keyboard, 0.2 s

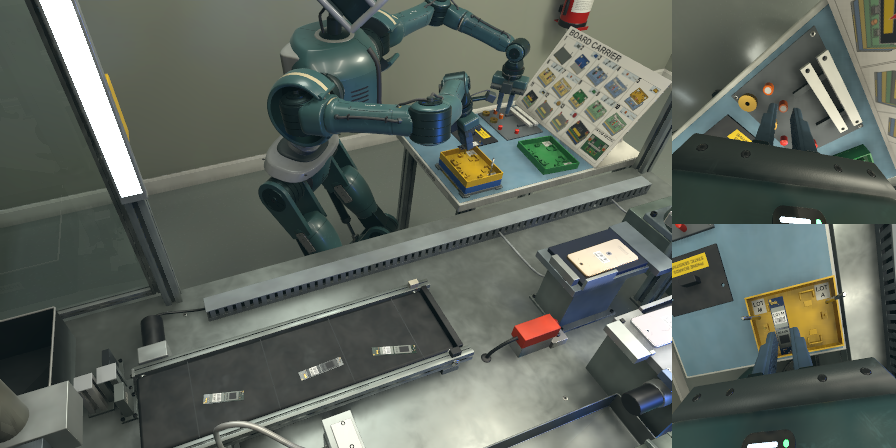R 372 803 1173, 32 94 12, 34 0 -94, 19. L 574 877 1486, 1 100 -1, 87 -1 -50, 20. Base. Camera 894, -1 69 72, 100 1 0

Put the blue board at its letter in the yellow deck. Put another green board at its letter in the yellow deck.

R> a1 f23 w9 x6
